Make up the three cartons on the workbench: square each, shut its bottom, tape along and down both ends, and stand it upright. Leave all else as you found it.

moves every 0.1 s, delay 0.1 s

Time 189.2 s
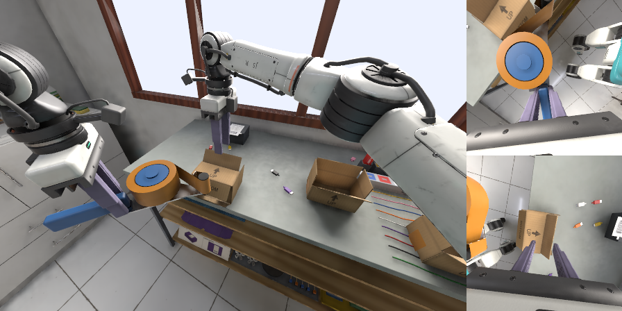C538 R490573353500600500536500593046e544518302 L438575299506600503544500410022e374525254 E493538

hold
hold
R503513502500501500500 B500500500
R505525505500502500500 L502502499
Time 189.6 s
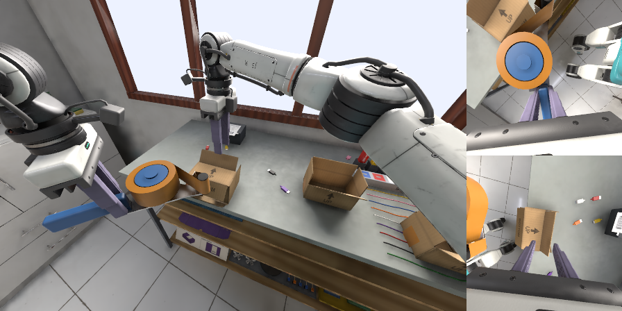C538 R490573354500600500536500593046e544518302 L437575299506600503544500410022e374525254 E493538

R505530505 L512518498501502499500
R503529502500501500492 L521536496501504499500
R501529500 L525543495501504499500
R501526500 L526543496501504499500
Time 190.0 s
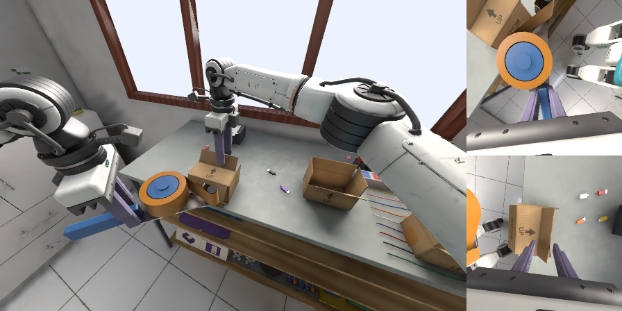C538 R492586355500600500538500592046e547524304 L443586297506600503541500409022e375528256 E493538

R500516500 L523540499500503499500
R500505500500499500492 L518537501500502499500
L515534504501502499500e510512512
R500499500500500500492 L513531506
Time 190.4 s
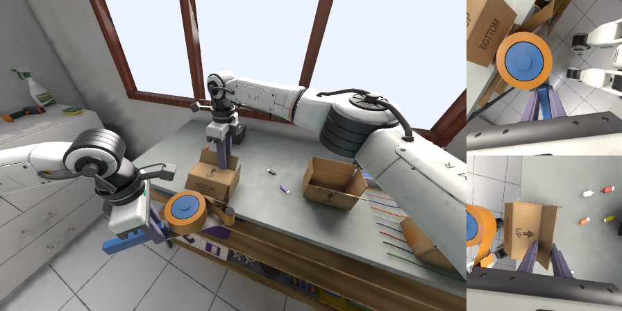C538 R492592355500600500538500593033e548528305 L452604297506600502537500407022e380536264 E493538

R500500500 L512520513501502499500
R500502500500500500492 L511508518501502498500
L507501513
R500501500500500500492
